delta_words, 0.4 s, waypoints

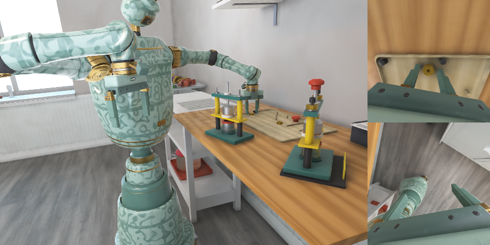R -159 161 642, 1 100 0, -55 0 -84, 110. L 359 338 1279, 0 100 0, 100 0 7, 44. Base. Camera 1241, -2 28 96, 100 7 0

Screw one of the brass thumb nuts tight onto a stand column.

R right 0 L left 1 down 5 tipaway 0 open 1 B500500500
